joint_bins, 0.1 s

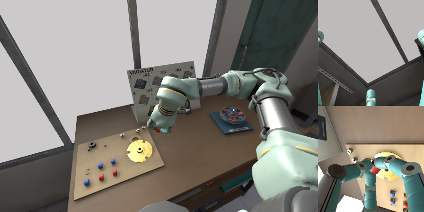R joints 97 56 -91 132 -140 106 90, 457 -250 137, 39 -4 -92, -63 72 -30, 8, tips 0 -6 145, 13 7 146, -13 7 146. L joints 17 62 48 142 -132 93 -94, 398 391 413, 98 -20 -7, -21 -98 -5, 142, tips 0 82 147, 71 -41 147, -71 -41 147. Torso joints 356. Base. Head -30 36. Camera 100 -43 546, 70 -40 -59, -50 -87 0

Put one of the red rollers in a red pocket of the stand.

132 141 124 126 129 127 125 0 128 128 128 128 128 128 128 128 128 128 128 128 128 128 128 128 255 128 128 128 128 128 128 128 128 128 128 128 128 128 128 128
